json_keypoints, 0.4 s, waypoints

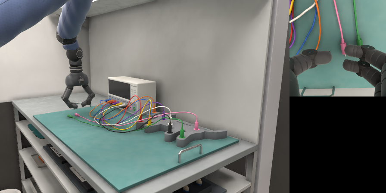R 682 -26 951, 7 4 -100, -92 38 -5, 20, tips 0 -22 158, 15 21 160, -15 20 160. Base. Camera -10 -1005 1230, 76 61 -19, 63 -78 0
{"arm": {"points": [674.2, -30.3, 1070.6, 700.6, -33.3, 951.8, 663.4, -18.1, 950.0], "thumb": [0.0, -22.1, 158.3], "index": [15.2, 20.7, 159.9], "middle": [-15.2, 20.5, 159.9]}, "base": [0.0, 0.0, 0.000]}

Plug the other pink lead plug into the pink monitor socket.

{"arm": {"points": [668.9, -39.4, 1051.0, 689.6, -33.0, 931.3, 649.9, -27.0, 931.5], "thumb": [0.0, -22.1, 158.2], "index": [15.2, 20.7, 159.8], "middle": [-15.2, 20.4, 160.0]}, "base": [0.0, -0.1, -0.001]}
